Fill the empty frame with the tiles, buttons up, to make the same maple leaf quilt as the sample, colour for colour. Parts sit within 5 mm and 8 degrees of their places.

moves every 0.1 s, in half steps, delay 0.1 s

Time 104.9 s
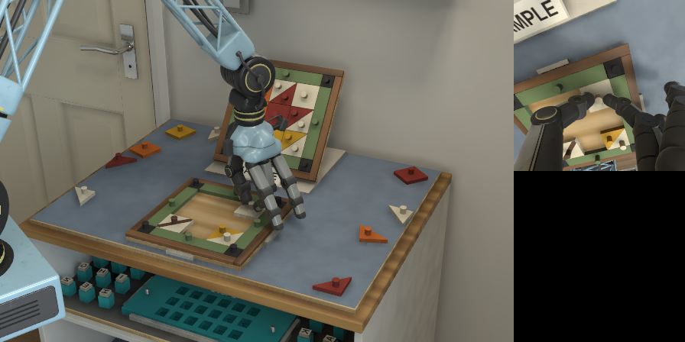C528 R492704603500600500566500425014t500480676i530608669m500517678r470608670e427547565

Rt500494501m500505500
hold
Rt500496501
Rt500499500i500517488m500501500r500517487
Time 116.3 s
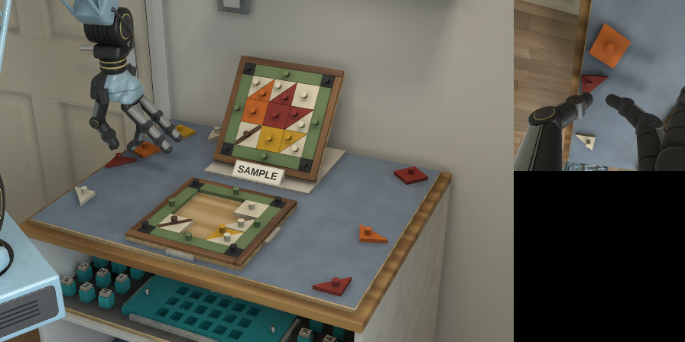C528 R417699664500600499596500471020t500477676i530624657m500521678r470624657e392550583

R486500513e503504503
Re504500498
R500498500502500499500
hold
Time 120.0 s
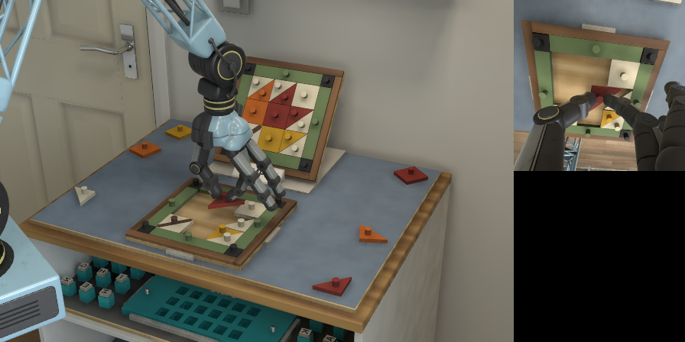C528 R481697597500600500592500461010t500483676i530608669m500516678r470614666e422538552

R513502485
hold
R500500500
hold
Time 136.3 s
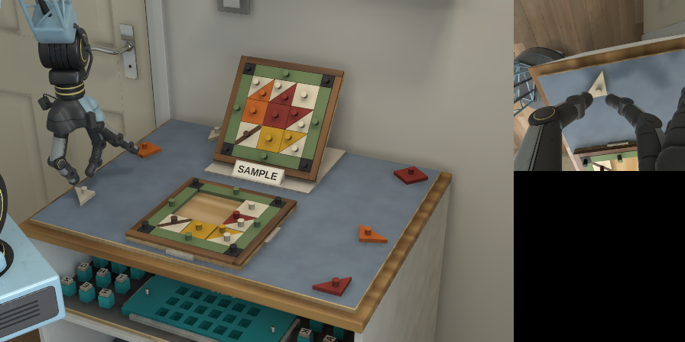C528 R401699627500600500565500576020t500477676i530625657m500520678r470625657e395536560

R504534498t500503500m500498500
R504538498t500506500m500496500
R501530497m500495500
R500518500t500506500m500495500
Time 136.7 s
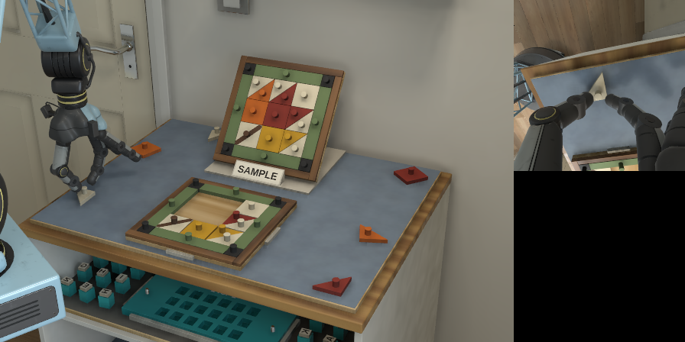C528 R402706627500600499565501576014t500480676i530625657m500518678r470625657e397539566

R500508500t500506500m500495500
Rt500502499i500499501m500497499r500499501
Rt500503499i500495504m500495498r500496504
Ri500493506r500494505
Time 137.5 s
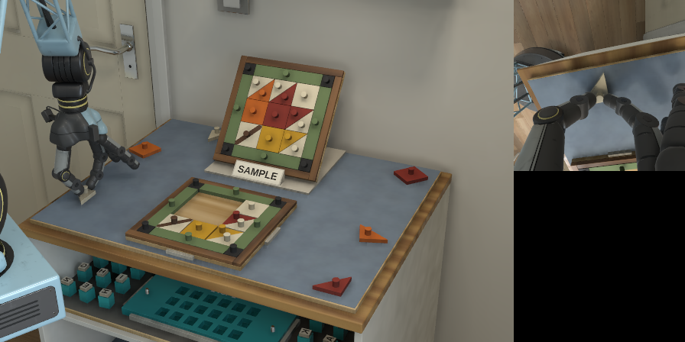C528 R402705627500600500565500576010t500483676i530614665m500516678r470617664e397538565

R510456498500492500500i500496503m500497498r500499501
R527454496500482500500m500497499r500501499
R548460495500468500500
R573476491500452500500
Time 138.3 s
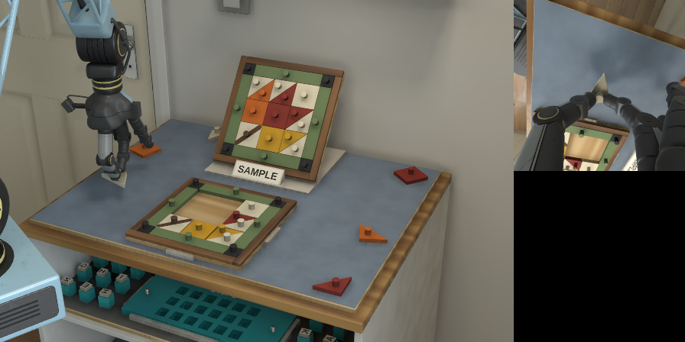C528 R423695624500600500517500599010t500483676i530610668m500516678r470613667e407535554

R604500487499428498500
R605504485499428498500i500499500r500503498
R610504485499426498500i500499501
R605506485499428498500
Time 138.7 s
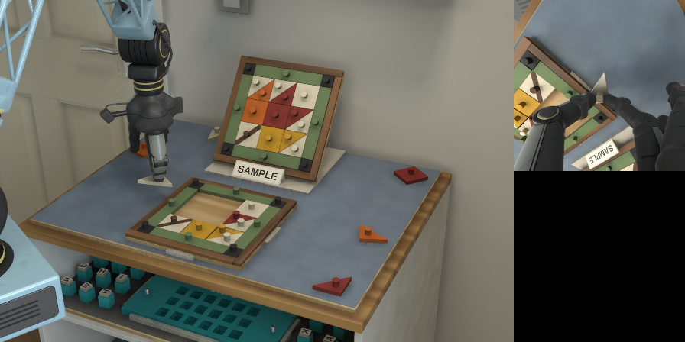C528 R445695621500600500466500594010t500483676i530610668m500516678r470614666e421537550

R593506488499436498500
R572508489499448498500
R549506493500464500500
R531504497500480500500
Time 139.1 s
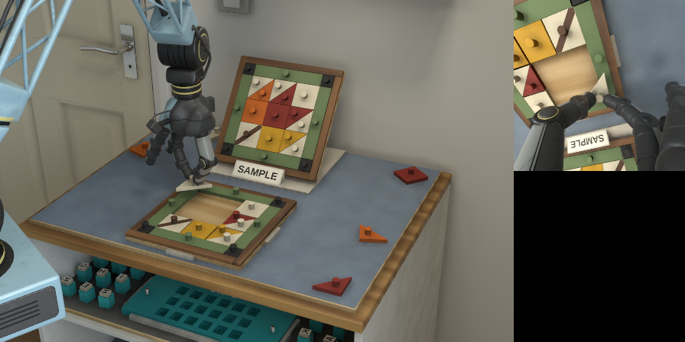C528 R463697619500600500428500570010t500483676i530609669m500516677r470616665e437542545

R513500499499492498500
hold
R498500501500500500500
Ri500501499m500496499
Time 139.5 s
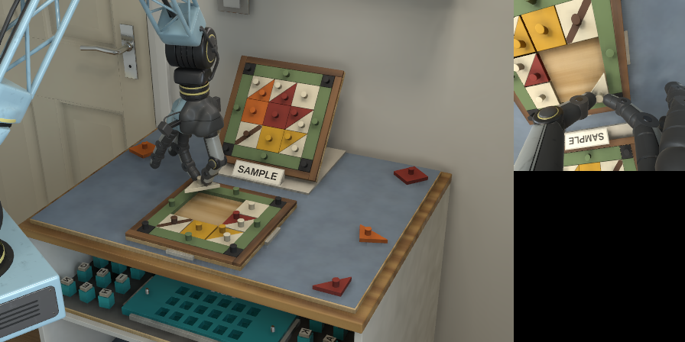C528 R465697619500600500426501567010t500483676i530609669m500516677r470616665e438543545

hold
R500506500
R502518499500502500500
R504528498
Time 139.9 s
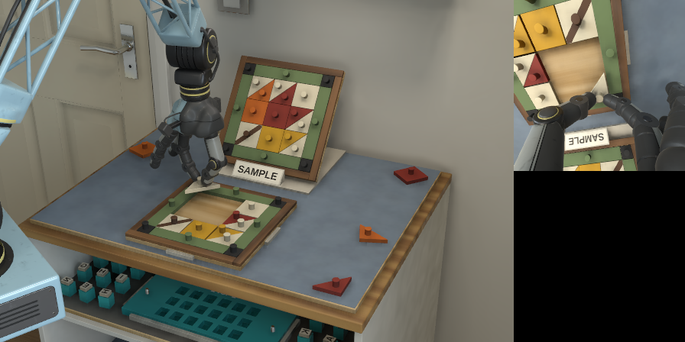C528 R465699619500600500426500567010t500483676i530609668m500516678r470616665e439543546

R502528499
R499520503
R496512506
R497508508
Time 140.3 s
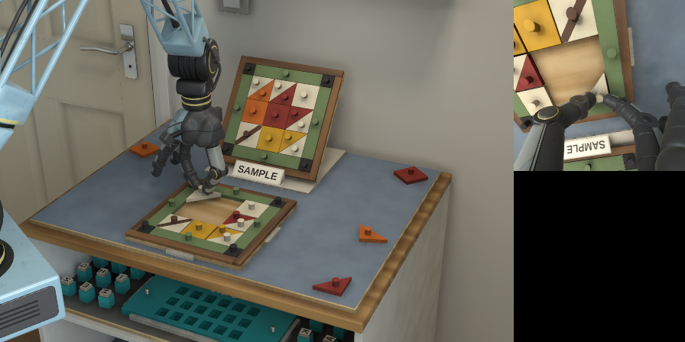C528 R465703619500600500426500568010t500483676i530610668m500516678r470616665e441546549

R498506505
R499504503
R500502500
hold
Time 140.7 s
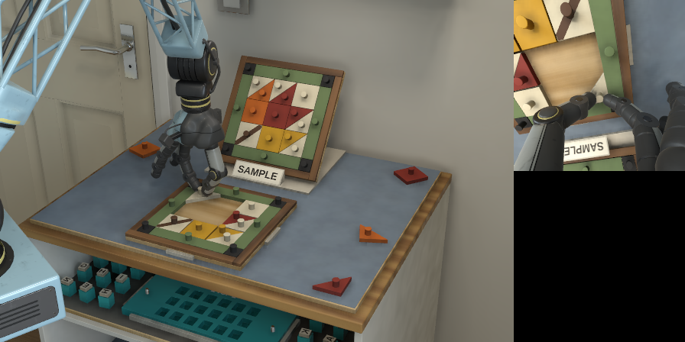C528 R465704620500600500426500568010t500483676i530610668m500516678r470616665e441546550

hold
Rt500501499m500498499
R499502498t500501500m500499500
Rt500499500m500501500
hold
Rt500498500m500501500
R500500500t500498500m500501500
R500488500t500495500m500504500
R500474500t500495501
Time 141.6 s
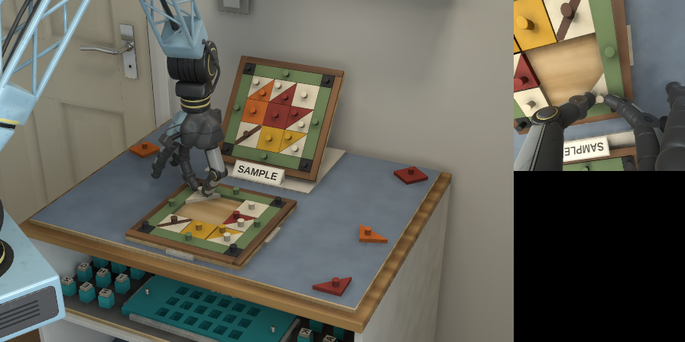C528 R465704620500600500426500568014t500481676i530610668m500518678r470616665e441546549

R504466498t500496500i500504497m500502500r500503498
R509468496500502500500t500498500i500509493r500506495
R525480488500508500500i500511492r500506494
R543492478500512500500i500509493r500505496
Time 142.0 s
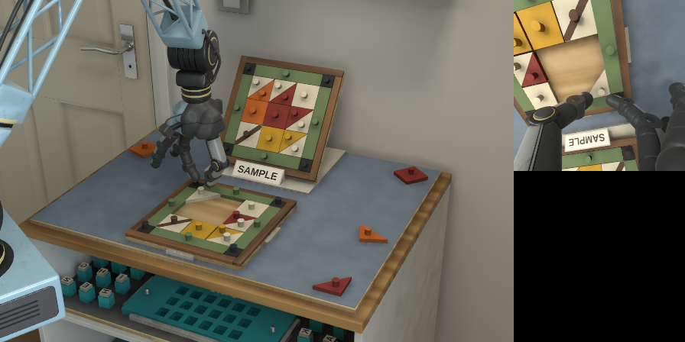C528 R466698619500600500427500568020t500477676i530615664m500521678r470618663e439544546

R567500465500518500500i500506496r500505496
R589500455500524500500i500505496
R604500448500528500500r500505496
R609500445500530500500
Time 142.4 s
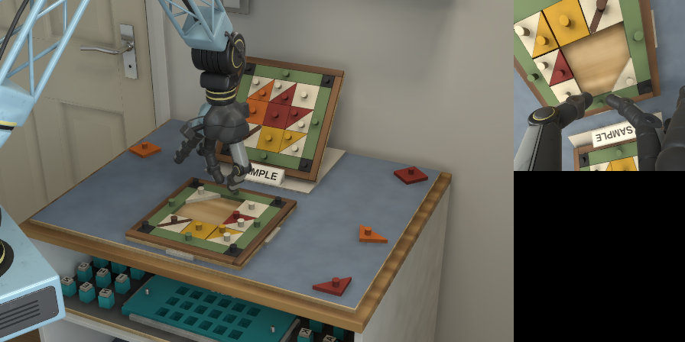C528 R484698611500600500440500580020t500477676i530624658m500521678r470623659e444545541

R611500445500530500500
R610500443500530500500
R609500445500530500500r500502498
R611500445499528498500
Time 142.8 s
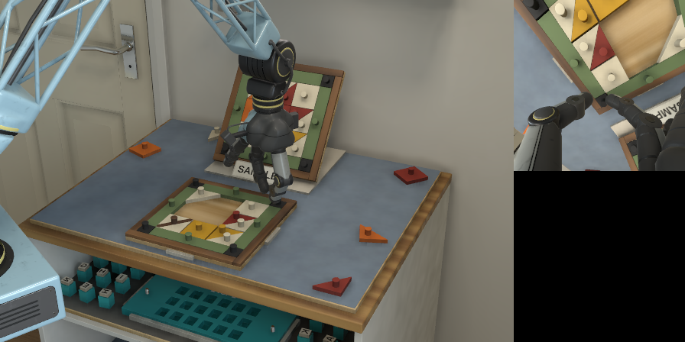C528 R503698601499600500456500590020t500477676i530625657m500520678r470623659e450547537

R609502445499528498500
R610502443499530498500r500503497
R608504444500530500500
R609504445501530497500
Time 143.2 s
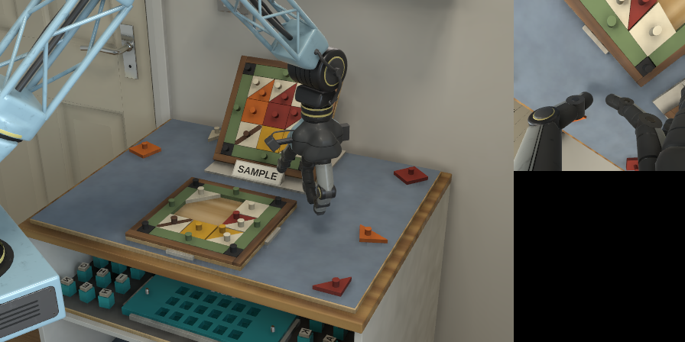C528 R526698589499600500475500597020t500477676i530625657m500520678r470622659e458552533

R595504452501526497500
R578504460499522498500
R555502472500514500500
R536504481499510498500
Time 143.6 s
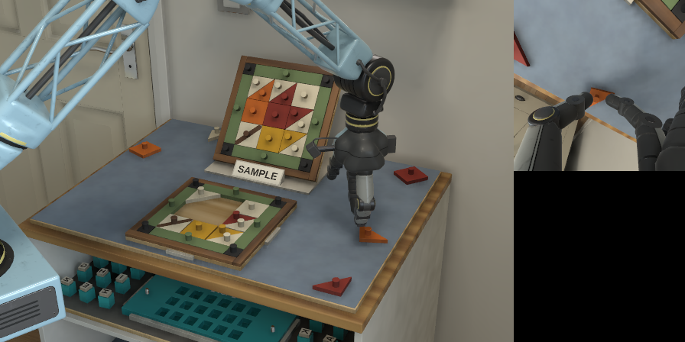C528 R545699580499600500493500600020t500477676i530625657m500520678r470622659e467559530

R517500490
R505500497
hold
hold
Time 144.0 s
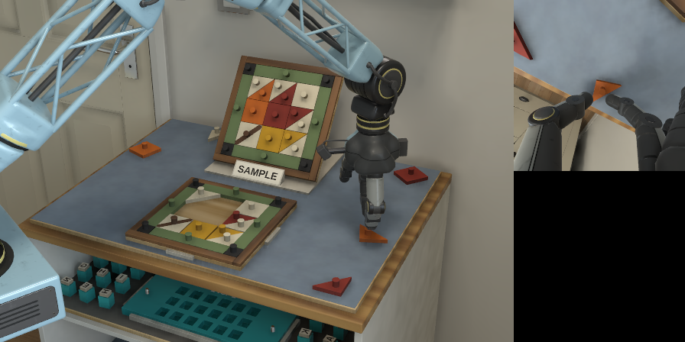C528 R548699578500600500496500600020t500477676i530625657m500520678r470622659e469561530

R499518507
R497534512t500501500m500498500r500502498
R499542512t500505500m500495500
R500530504
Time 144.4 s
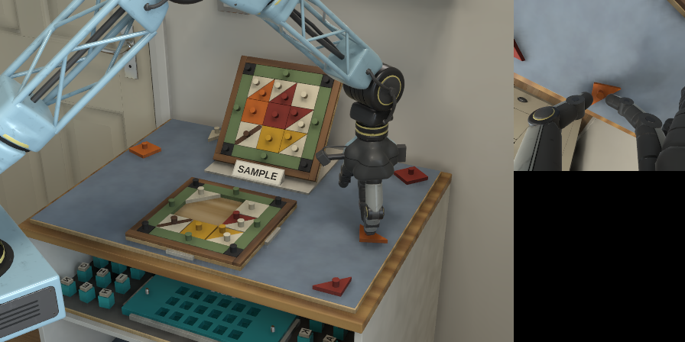C528 R548704580500600500496500600019t500477676i530625657m500520678r470622660e470563531

R500518500m500495500r500503497
R500510500t500505500m500495500
Rt500501500m500499500
Rt500503498i500496503m500496498r500501499
Rt500503498i500493506m500496498r500499501
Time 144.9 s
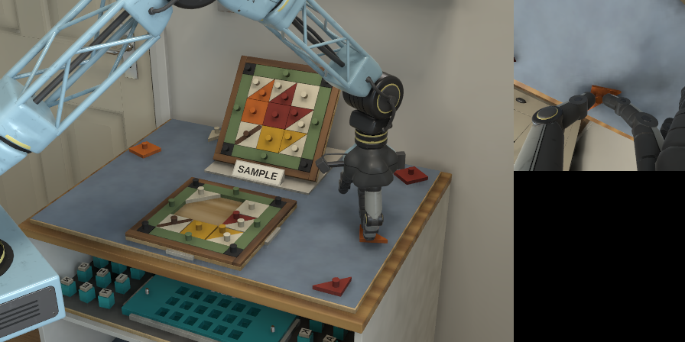C528 R548707580500600500496500600010t500481676i530625657m500515678r470621660e472565532

R500502500t500504498i500493506m500494498r500497502
R500490500t500504499i500493506m500495499r500497502
R500478500i500492506r500497502
R496462502i500493505r500494504
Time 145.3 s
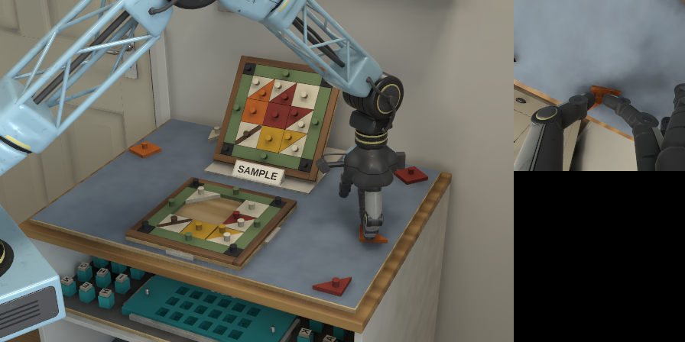C528 R548707580500600500496500600010t500482675i530617663m500515678r470617663e472564532

R490456502500496500500r500493505
R474454510501488502500i500496502
R453460517501480502500i500497502r500495503
R423474529500468500500
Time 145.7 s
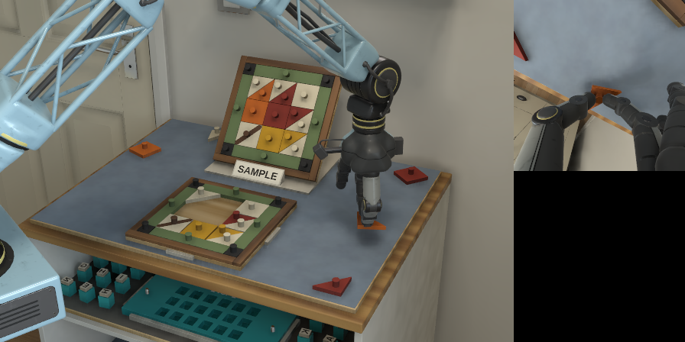C528 R544697582500600500490500600010t500482676i530610668m500515678r470610668e466558530

R399490540500456500500
R385500546498450501500
R379502549498448501500
R375500549498446501500
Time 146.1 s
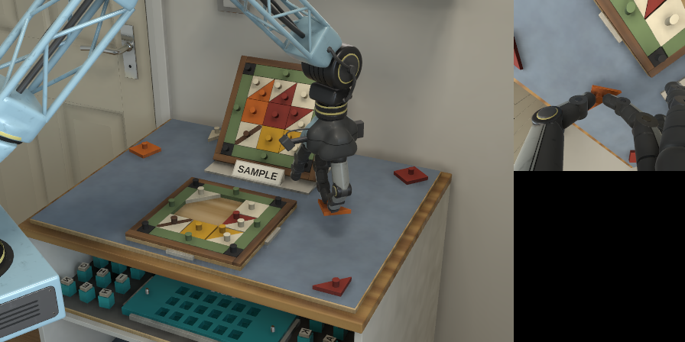C528 R527695588500600500465500594010t500482676i530609669m500515678r470608669e459552530

R375498549500446500500
R375500549501446502500
R375502549501446502500
R377504548499446503500
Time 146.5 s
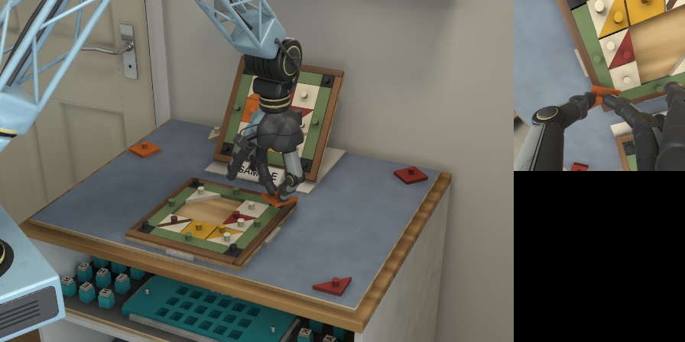C528 R498695599501600500428500570010t500482676i530609669m500515678r470608669e448544533

R379506547499448503500
R392508543501454502500
R408506535501462502500
R437506525500472500500
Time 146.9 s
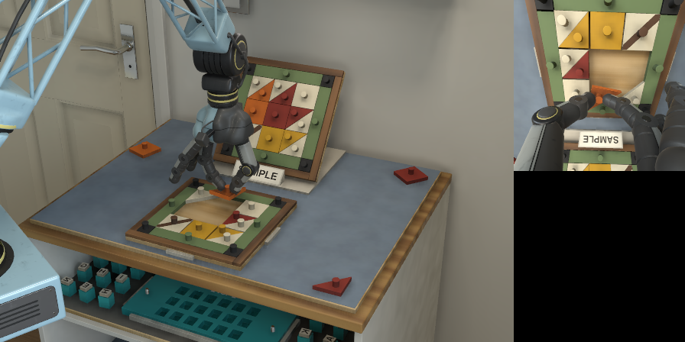C528 R477696608500600500410500544010t500482676i530609669m500515678r470608669e444543536

R459504517500482500500
R481502507501492502500
R494500501
hold
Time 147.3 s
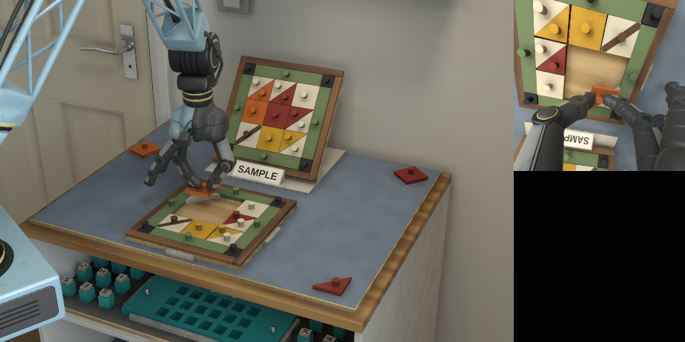C528 R467697611500600500405500530010t500482676i530609669m500515678r470608669e441542538

R500500500
R500502500
R502512499
R501524497
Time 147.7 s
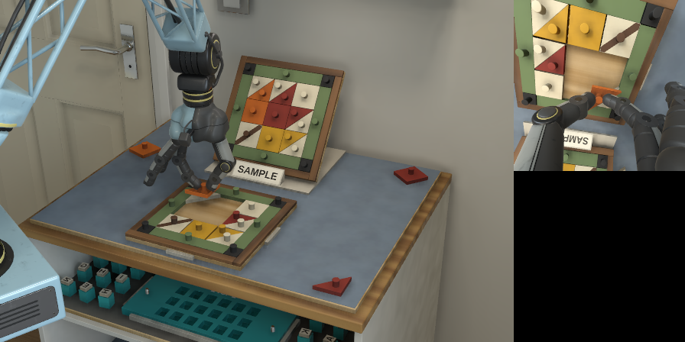C528 R467698611500600500405500530010t500482676i530609669m500515678r470608669e442542538

R499528498
R500524500
R498516505
R495508509
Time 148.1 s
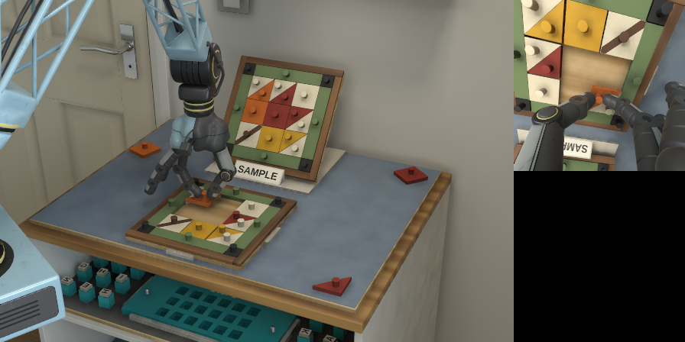C528 R467703611500600500405500530010t500482676i530609669m500515678r470608669e444545541

R497506508
R499504503
R500504500
hold
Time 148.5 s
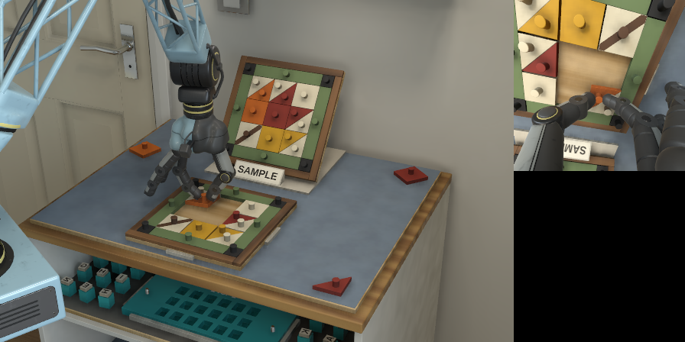C528 R467704612500600500405500530010t500482676i530609669m500515678r470608669e445545542

hold
Rt500502499m500497499
R500502500t500501500m500499500
Rt500499500m500501500
Rt500499500
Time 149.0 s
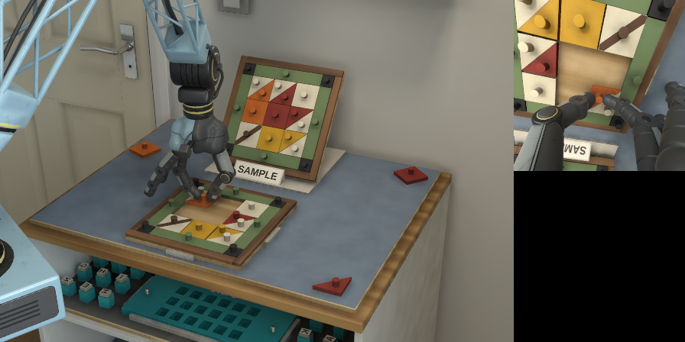C528 R467704612500600500405500530010t500481676i530609669m500515678r470608669e445545542

Rt500499500m500502500
R500498500t500499500m500502500
R500486500t500496500m500505500
R500474500m500504500
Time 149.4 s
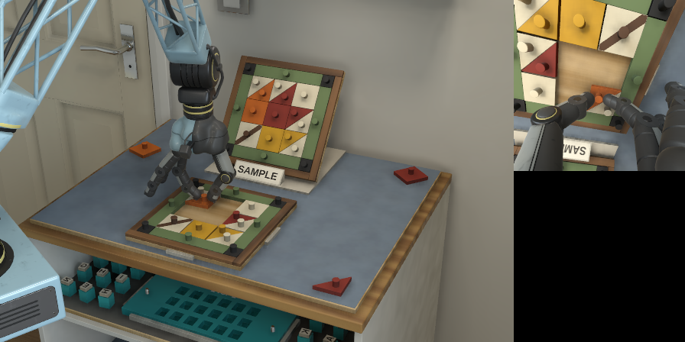C528 R467704612500600500405500530013t500480676i530609669m500516678r470608669e445545542

R499466503t500498500i500505497r500505497
R495470509i500510493r500510493
R487480524i500512491r500512491
R476494539i500510492r500511492
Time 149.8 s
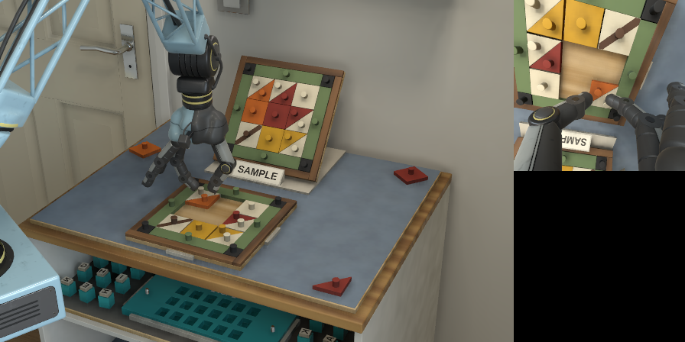C528 R466698614500600500405500530020t500477676i530615665m500520678r470614665e442543540

R461500564i500507494r500508494
R452500586i500505496r500505496
R445500600
R440502605
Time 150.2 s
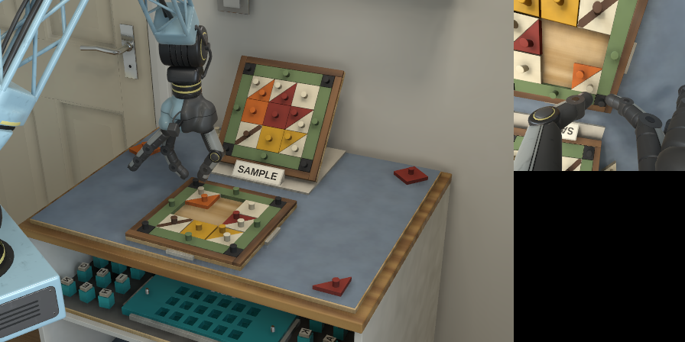C528 R458697628500600500405500530020t500477676i530624658m500520678r470624658e441546550

R440500605r500503498
R438498605
R441500606r500502498
R440502605
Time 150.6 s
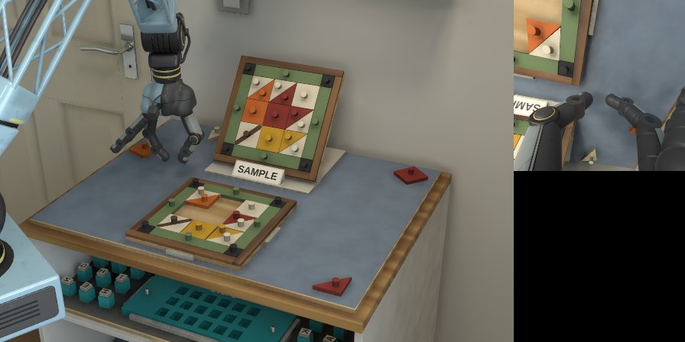C528 R447697647500600500405500530020t500477676i530625657m500520678r470624658e439551561

R440502605
R439502603
R446504593
R455506576
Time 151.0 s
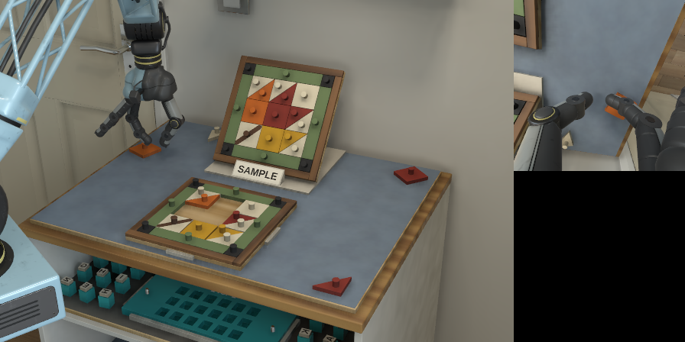C528 R433698671500600499405500530020t500477676i530625657m500520678r470625657e433561579

R470504554
R483502534
R492500517
hold
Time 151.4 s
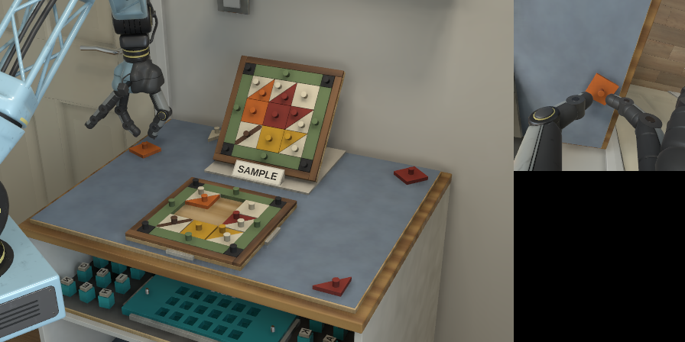C528 R428699681500600500405500530020t500477676i530625657m500520678r470625657e431565585

R499500498
hold
R499504498
R499518498
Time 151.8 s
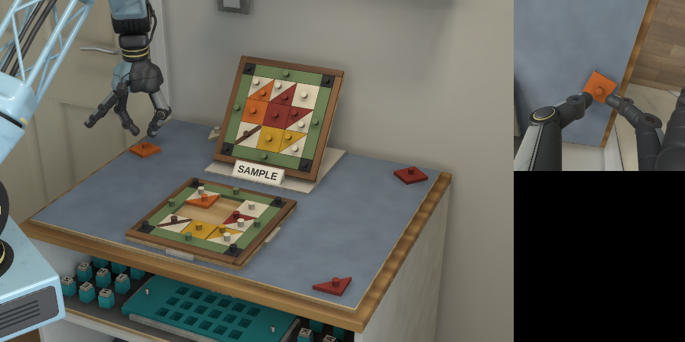C528 R427699681500600500405500530020t500477676i530625657m500520678r470625657e431565585

R499536498
R497540499
R499532498t500502500m500498500
R499516498t500505500m500495500
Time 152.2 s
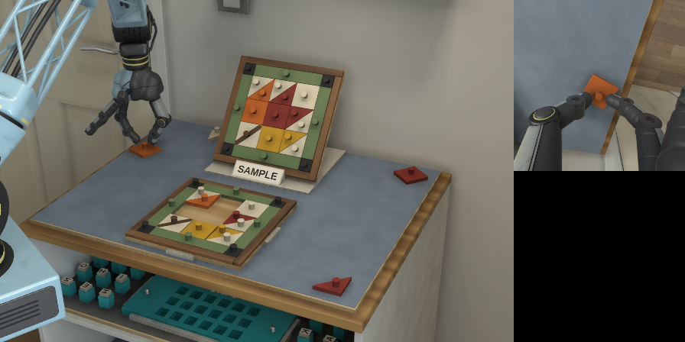C528 R427705681500600500405500530020t500477676i530625657m500520678r470625657e432568587

R500508500t500505500
R498506501t500505500m500495500
Rt500505500m500499500
Rt500505500
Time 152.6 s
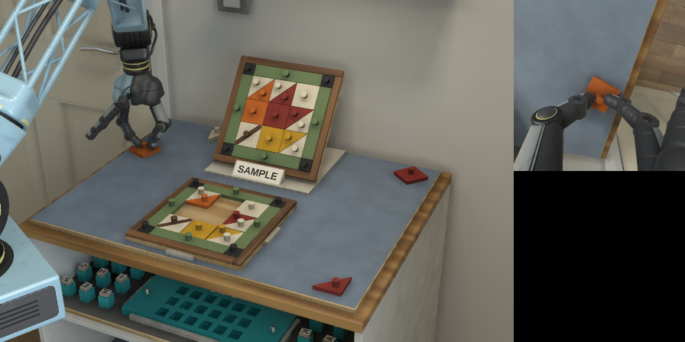C528 R427707681501600500405501530012t500481676i530625657m500516678r470625657e432569588

Rt500501499m500497499
R498494501t500502499i500497502m500493498r500495504
R498482501i500495505r500493506
R501464497t500503499i500494505r500493506
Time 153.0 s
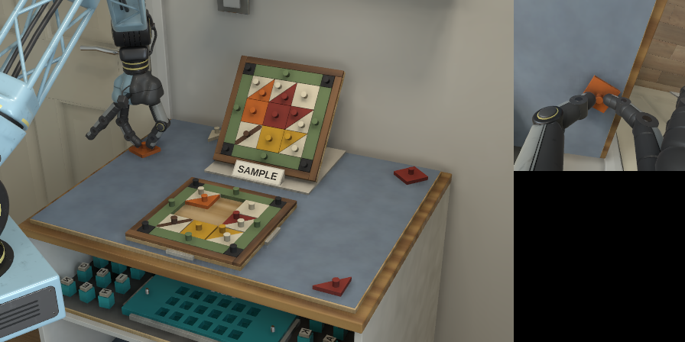C528 R427706681500600500405500530010t500482676i530623659m500515678r470622659e432569588

R504454489i500492506r500492506
R510454473500498500500i500492506r500493505
R520460453500494500500i500493505r500494504
R532474426500490500500i500493504r500494504
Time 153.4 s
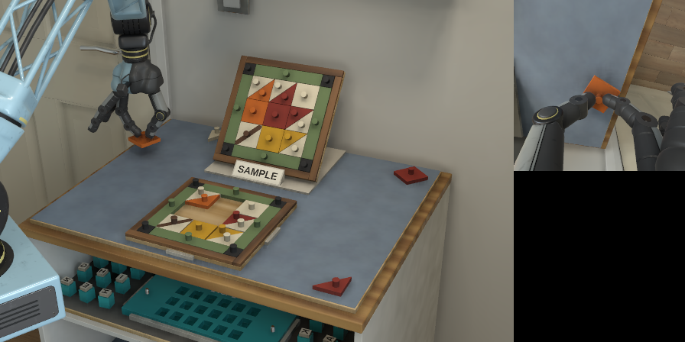C528 R429697676500600500404500528010t500482676i530613666m500515678r470613666e432561581

R541488402498488501500
R545500387498486501500
R549500381498486501500
R550500380500486500500
